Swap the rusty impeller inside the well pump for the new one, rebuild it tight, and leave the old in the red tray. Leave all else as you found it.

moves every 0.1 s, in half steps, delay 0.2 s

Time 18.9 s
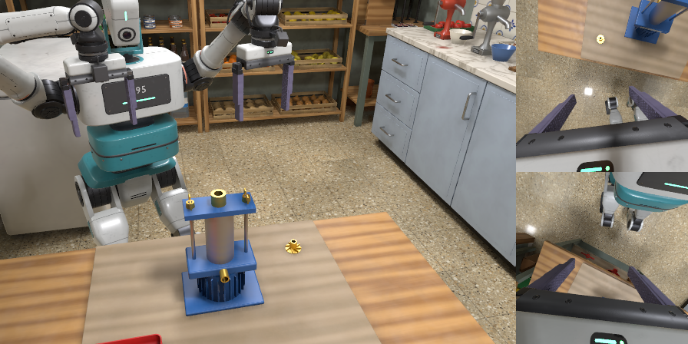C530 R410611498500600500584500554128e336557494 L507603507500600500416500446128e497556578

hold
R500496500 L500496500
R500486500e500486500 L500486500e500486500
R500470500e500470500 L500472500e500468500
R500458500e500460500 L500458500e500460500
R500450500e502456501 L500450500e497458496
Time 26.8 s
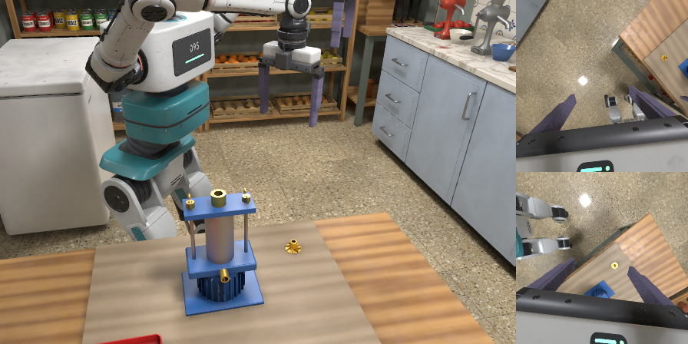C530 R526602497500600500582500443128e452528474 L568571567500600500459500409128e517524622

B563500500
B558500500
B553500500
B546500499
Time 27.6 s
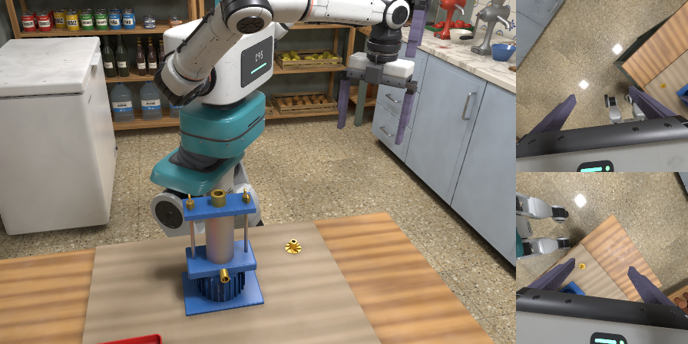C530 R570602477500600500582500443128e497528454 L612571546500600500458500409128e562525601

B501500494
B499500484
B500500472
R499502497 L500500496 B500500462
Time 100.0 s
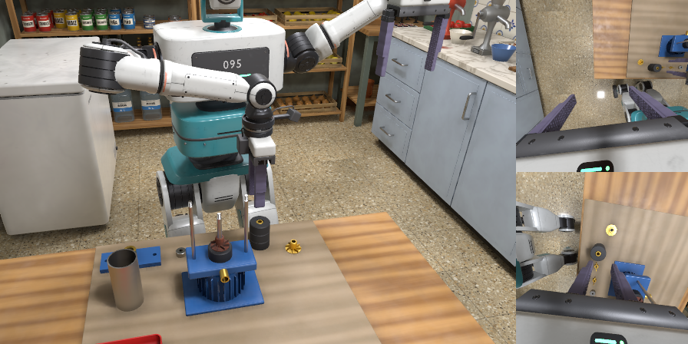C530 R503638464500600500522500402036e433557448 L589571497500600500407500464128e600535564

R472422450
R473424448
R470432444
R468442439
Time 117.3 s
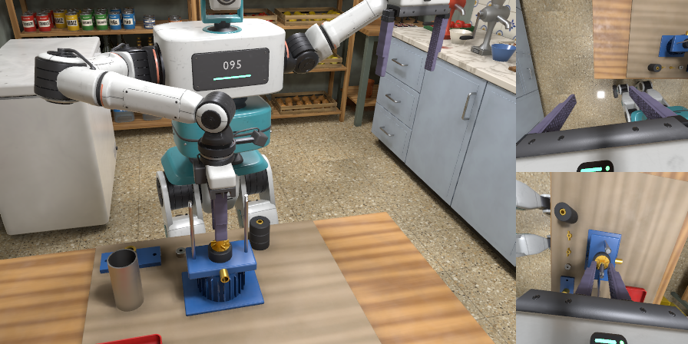C530 R485636430500600500522500402028e412560447 L589571497500600500407500464128e600535564

R494436512500500500540
R481440533e477466515
R472460555e465470516
R471494575
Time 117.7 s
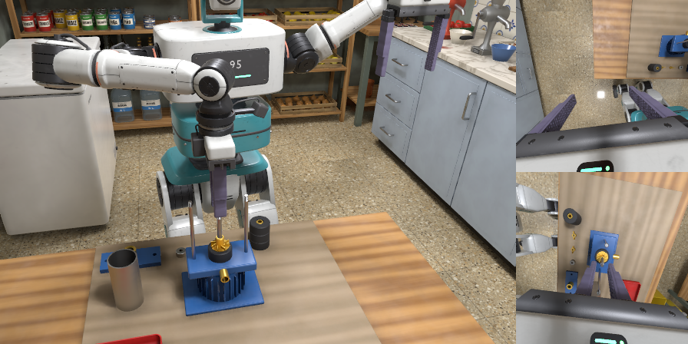C530 R484621431500600500522500402028e411555449 L589571497500600500407500464128e600535564

R490526578
R520548566
R544562556
R555568550
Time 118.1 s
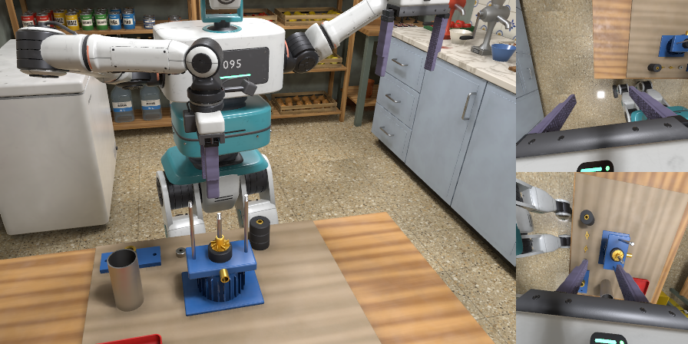C530 R480619445500600500522499402068e405551451 L589571497500600500407500464128e600535564

R557566547
R557566547
R557566547e574520495
R558566545e574518499
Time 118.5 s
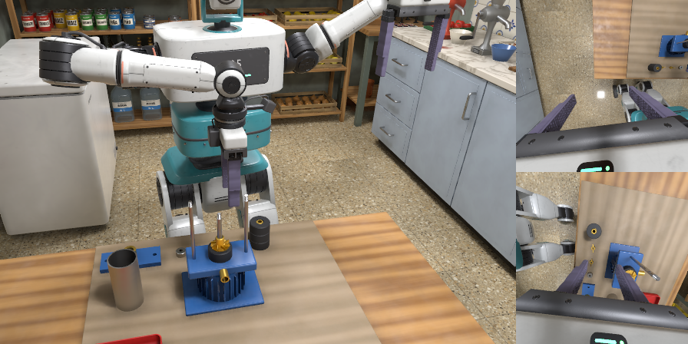C530 R491633457500600500522500402068e417555448 L589571497500600500407500464128e600535564

R551558541e569526501
R541548534e555522503
R527532522e537518503
R513512509
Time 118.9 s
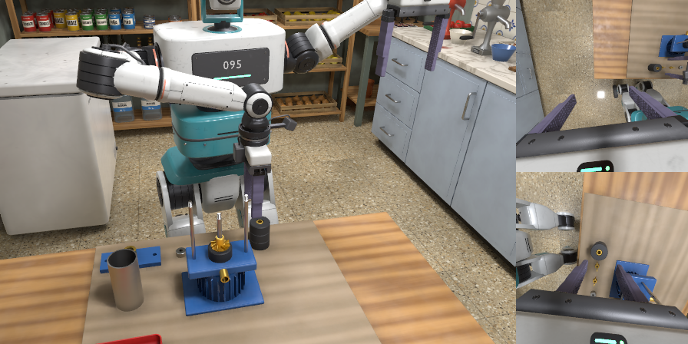C530 R503647466499600500522500402068e433560447 L589571497500600500407500464128e600535564

R504502502
hold
hold
hold
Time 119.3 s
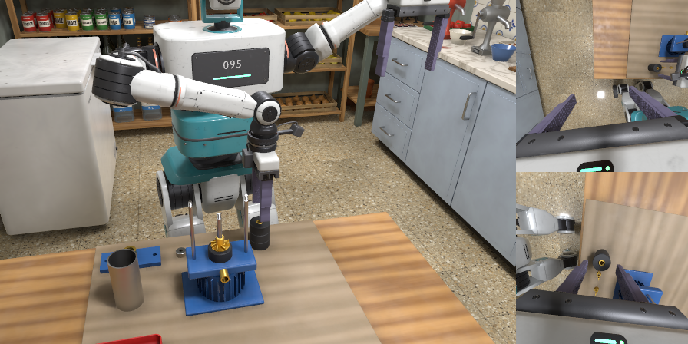C530 R507651469500600500522500402068e438562447 L589571497500600500407500464128e600535564

R500534500
R500572500
R500594500
R500594500
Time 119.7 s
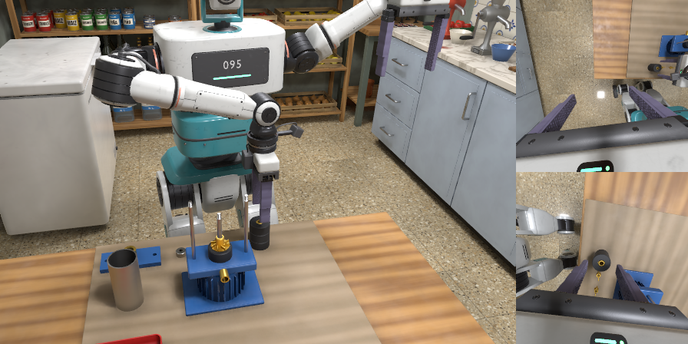C530 R507654469500600500522500402068e438564447 L589571497500600500407500464128e600535564

R499572502
R500544500
R499520497
R500506500
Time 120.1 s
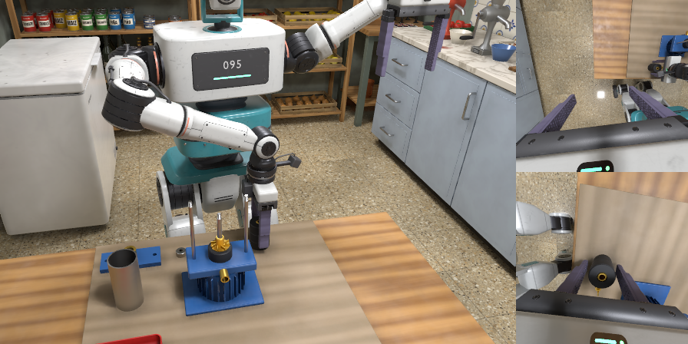C530 R507673470500600500522500402068e442575447 L589571497500600500407500464128e600535564

hold
R499498502500500500460
R500498500500500500460
R500500500500500500460
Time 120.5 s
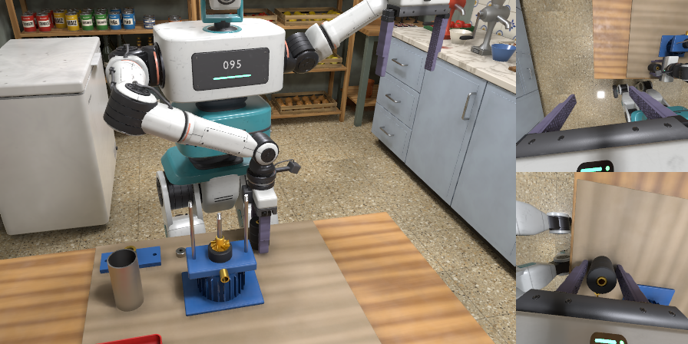C530 R507676469500600500522500402068e442576447 L589571497500600500407500464128e600535564

hold
R500500500500500500460
R500500500500500500490
R500500500500500500490
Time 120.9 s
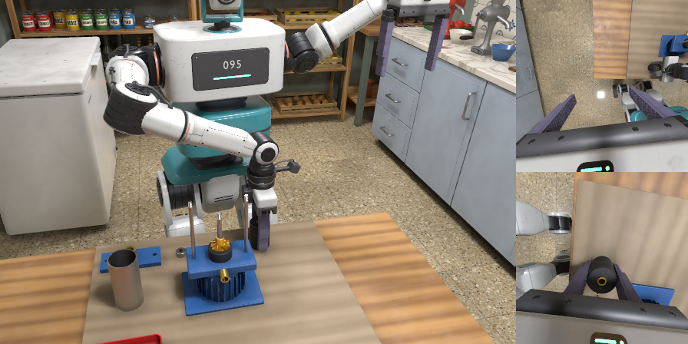C530 R507675469500600500522500402051e442576447 L589571497500600500407500464128e600535564

R500500500500500500490
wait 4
R500484500
R498466499
R496438494
R493414483e473442500
R487406473e466442501
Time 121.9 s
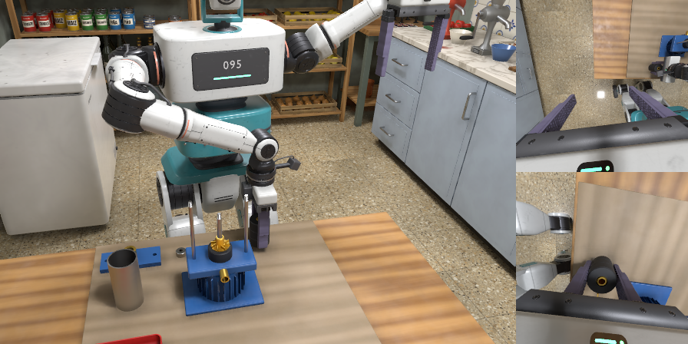C530 R506672469500600500522500402051e441574446 L589571497500600500407500464128e600535564

R481408466
R479410462
R480410461
R480410461
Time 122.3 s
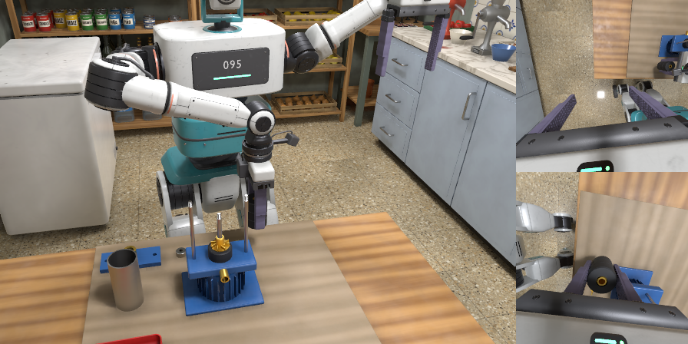C530 R504653464500600500522500402051e434563446 L589571497500600500407500464128e600535564

R480410461
R480410461
R478410460
R475414456e473466513
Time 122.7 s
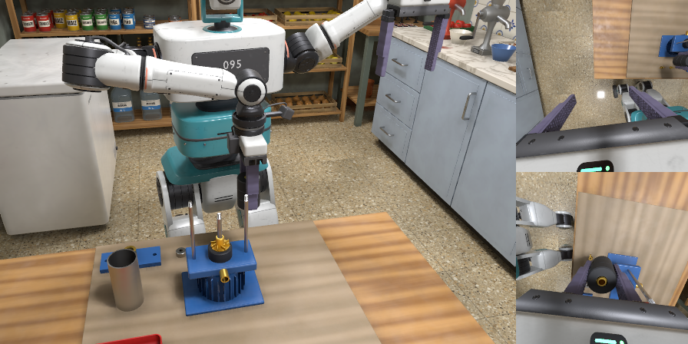C530 R499633455500600500522500402051e424555448 L589571497500600500407500464128e600535564

R472422450e475468514
R465446435
R460476424
R463514427
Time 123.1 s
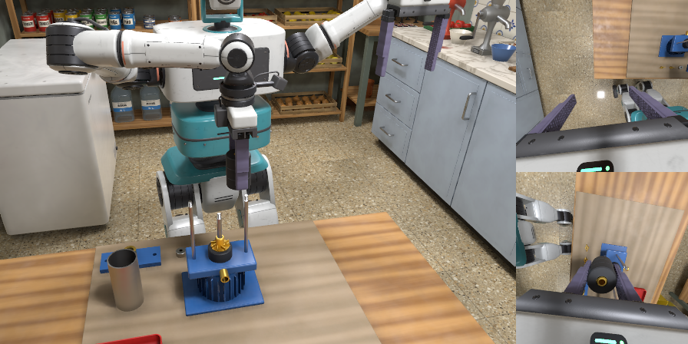C530 R493614445500600500522500402051e418548451 L589571497500600500407500464128e600535564

R470542444
R484548470
R496540491
R502524501
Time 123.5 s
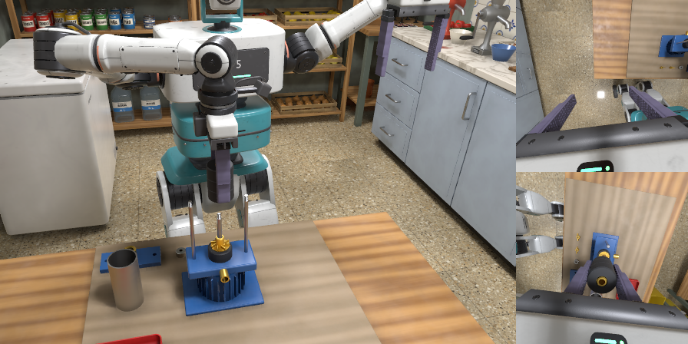C530 R485615431500600501522501402051e412551450 L589571497500600500407500464128e600535564

hold
hold
hold
R500502500
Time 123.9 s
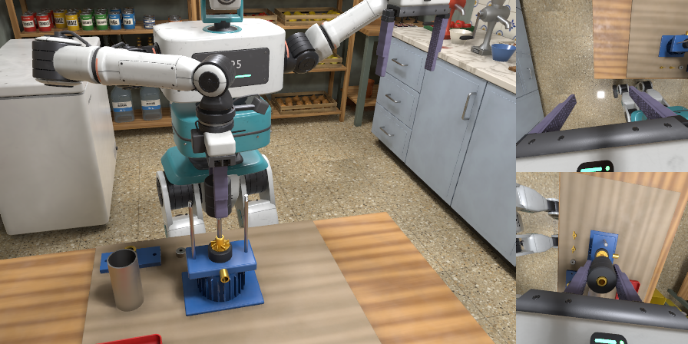C530 R485621430500600500522500402051e412554449 L589571497500600500407500464128e600535564

R500506500
R499516502
R499524502
R500530500
R500534500
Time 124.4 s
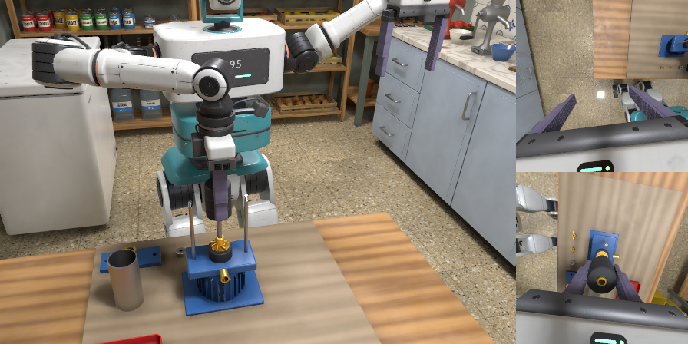C530 R485624430500600500522500402051e412555449 L589571497500600500407500464128e600535564

R500546500
R500554500
R500556500
R500552500e502516496
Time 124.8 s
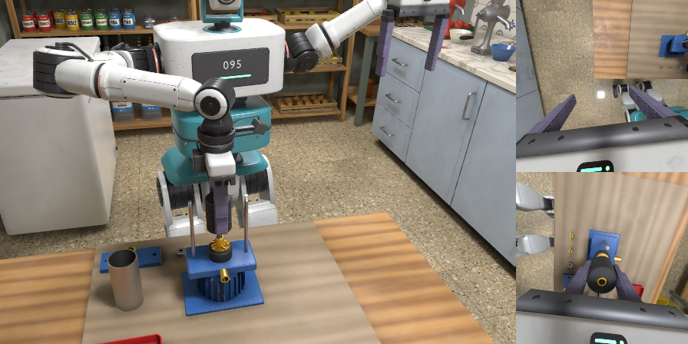C530 R485633430500600500522500402051e412559447 L589571497500600500407500464128e600535564

R500540500
R502524501
hold
R500502500
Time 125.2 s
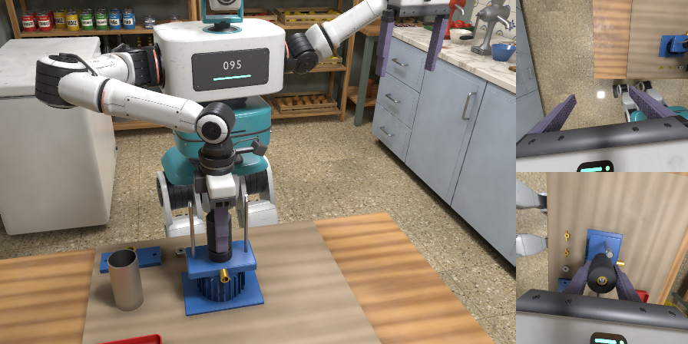C530 R485643430500600500522500402051e412563446 L589571497500600500407500464128e600536564

hold
hold
R500500500500500500511
hold
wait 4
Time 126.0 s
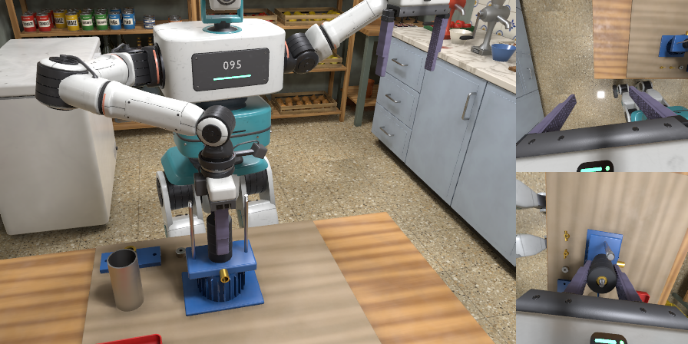C530 R485644430500600500522500402051e412564446 L589571497500600500407500464128e600535564

R500486500
R500462500
R500442500
R498434499
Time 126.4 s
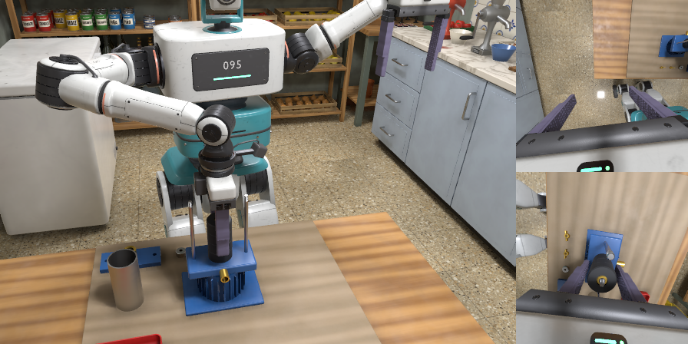C530 R485643430500600500522500402062e412563446 L589571497500600500407500464128e600536564

R500430500
R500428500
R490430511500500500480
R472438528
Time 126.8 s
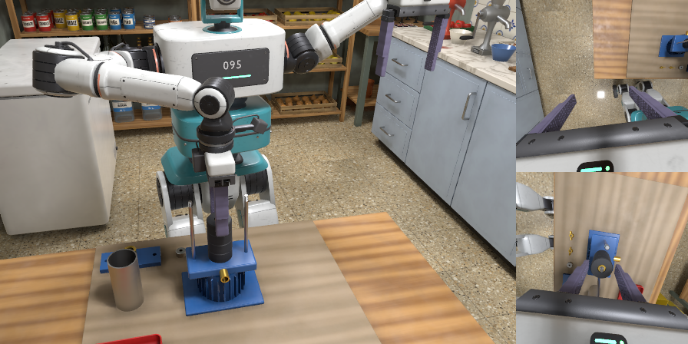C530 R485629430500600500522500402062e411558448 L589571497500600500407500464128e600536564

R456464547e453476517
R443502559
R444540557
R455572545
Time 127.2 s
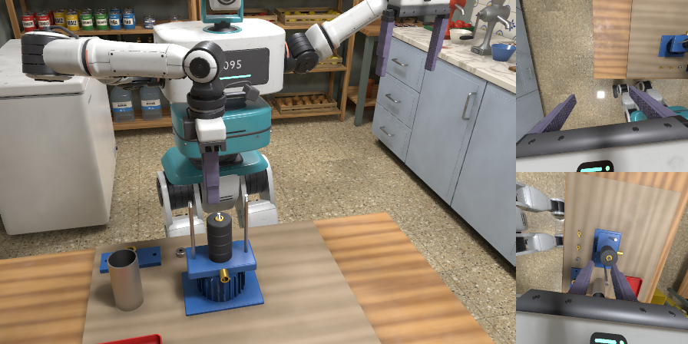C530 R479617436501600500522499402042e405552451 L589571497500600500407500464128e600535564

R467588535
R470592532
R470592532e479532501
R469592531
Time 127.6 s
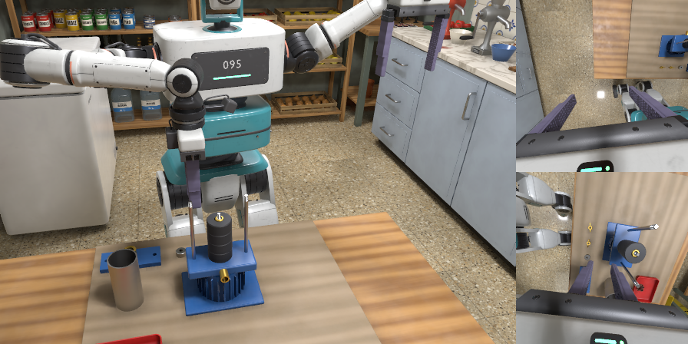C530 R469630446500600500522500402042e394557453 L589571497500600500407500464128e600535564

R469590529
R469590529
R472582528
R478568525
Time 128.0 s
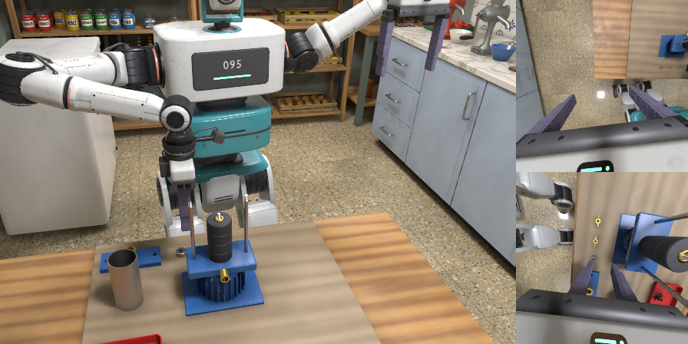C530 R463650453500600500522500402042e389566453 L589571497500600500407500464128e600535564

R486544515
R493520505
hold
hold
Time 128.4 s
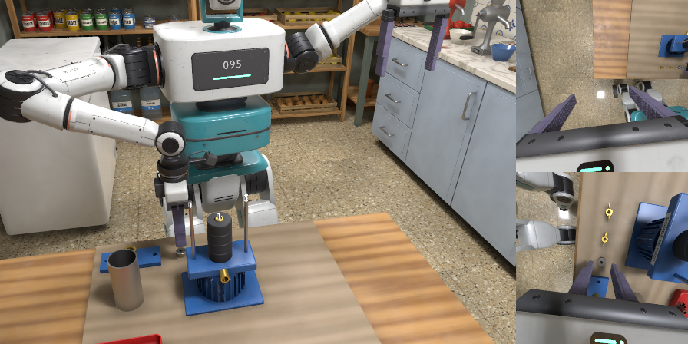C530 R458665458500600500522500402042e387573453 L589571497500600500407500464128e600535564

hold
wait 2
R500528500
R500554500e518516491
R500552500e515518492
